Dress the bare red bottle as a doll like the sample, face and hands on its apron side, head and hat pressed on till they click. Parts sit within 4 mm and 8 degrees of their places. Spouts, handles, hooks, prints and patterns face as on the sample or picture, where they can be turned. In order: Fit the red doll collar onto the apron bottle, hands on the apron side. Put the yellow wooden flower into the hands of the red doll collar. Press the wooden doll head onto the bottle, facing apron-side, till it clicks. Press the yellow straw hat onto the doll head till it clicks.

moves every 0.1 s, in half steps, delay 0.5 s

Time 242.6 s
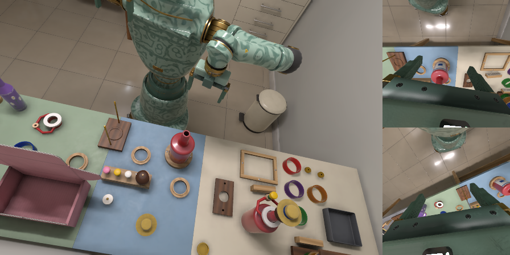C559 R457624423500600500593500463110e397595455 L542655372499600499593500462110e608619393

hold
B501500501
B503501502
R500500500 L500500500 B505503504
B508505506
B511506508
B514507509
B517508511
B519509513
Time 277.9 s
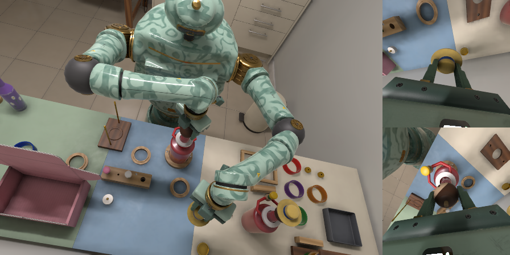C559 R528663337500600500567500425052e455612342 L540670271488598484581500441039e600631325

R498526500
R498530500
R498532502502500502500 L500500498
R498526502
R498514502
R498500502
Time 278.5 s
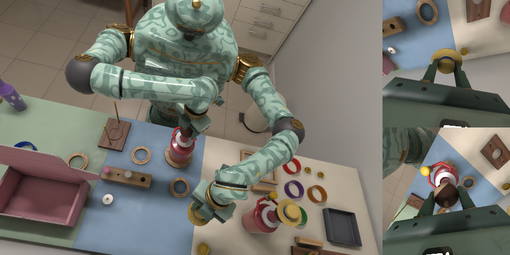C559 R528663337501600500566499425053e455612342 L540670272488598484581500441039e600631325

R498492502
R498484502
R500482502
hold
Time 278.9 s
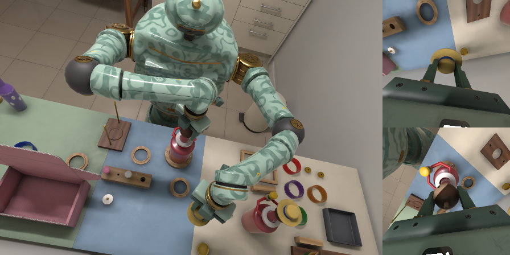C559 R528664336501600500566499425052e455613342 L540670271488598484581500441039e600631325

hold
hold
R500506502
R500512502
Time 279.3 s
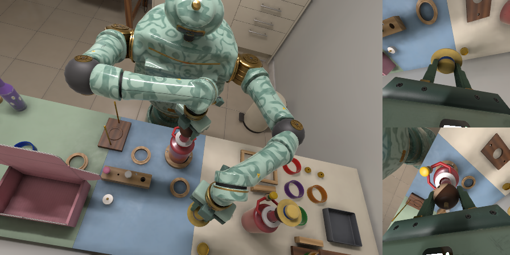C559 R528663336500600501567501425052e455611342 L540670271488598484580500441039e600631325

R500508502
R500502502500500500524
hold
hold
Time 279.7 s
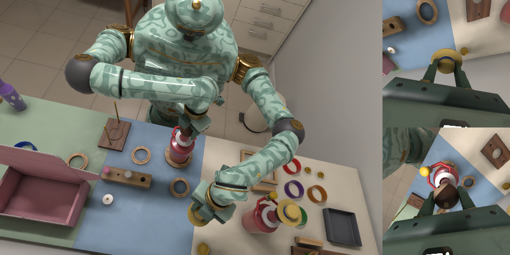C559 R528663336500600501567500425052e455612342 L540670271488598484581500441039e600631325

hold
hold
hold
R500486500
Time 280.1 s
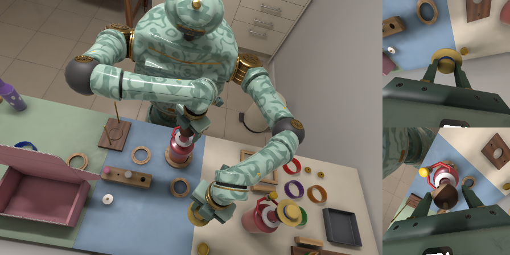C559 R528665336500600500566500425076e455612342 L540670271488598484581500441039e600631325

R496472500 L500498504
R477464492 L497490514
R454464481 L493480527
R430472477 L487466547
R413482481 L481454566
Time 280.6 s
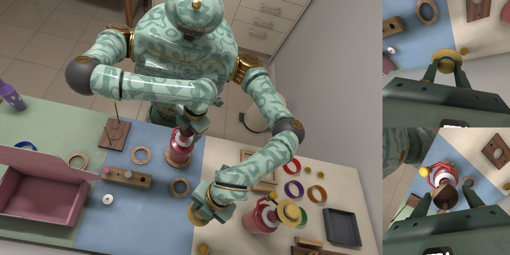C559 R528664336500600501566500425076e455612342 L540670271488598484581500441039e600631325

R409490503 L478446580
R409496527 L477444588
R413500548 L477444592
R420504560 L476448596
